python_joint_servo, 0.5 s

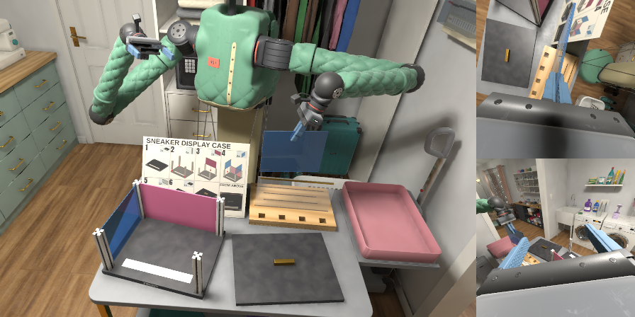R joints 44 31 -16 144 -119 66 8, 577 -62 1402, 55 83 -7, 83 -52 20, 110. L joints 103 94 -94 131 -75 77 -28, 529 443 1187, 18 -35 -92, -91 -42 -2, 4. Torso joints 765. Base. Camera 1466 570 1767, -76 -27 -59, -37 93 5
right.servo_j([0.768, 0.546, -0.283, 2.505, -2.070, 1.151, 0.139])
right.gripper.move(0.110)
left.servo_j([1.802, 1.642, -1.632, 2.293, -1.307, 1.342, -0.492])
left.gripper.move(0.004)
torso.move(0.765)
base.move(0.000, 0.000, 0.000)

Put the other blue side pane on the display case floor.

right.servo_j([0.768, 0.546, -0.283, 2.506, -2.069, 1.151, 0.140])
left.servo_j([1.760, 1.439, -1.603, 2.220, -1.492, 1.277, 0.041])
left.gripper.move(0.000)
base.move(0.000, 0.000, -0.001)
